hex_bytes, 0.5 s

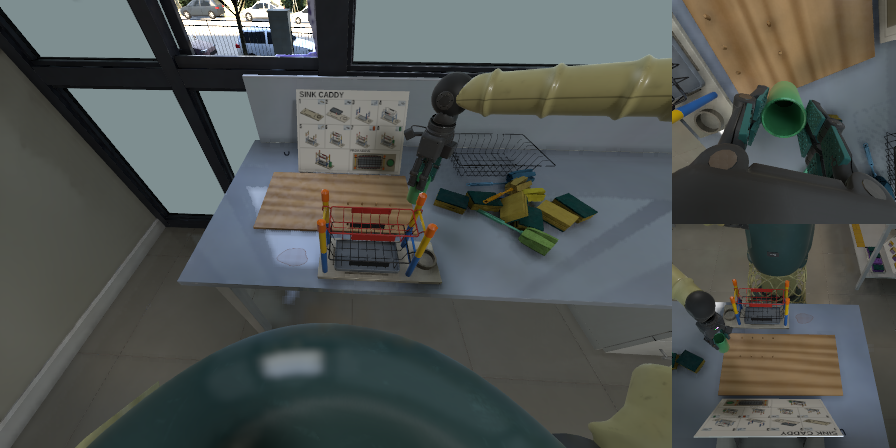R 260 426 544, 0 100 0, 67 0 74, 49. Camera 577, 0 76 65, 100 0 0

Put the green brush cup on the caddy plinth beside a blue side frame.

3FC4E57B68058003A2A56
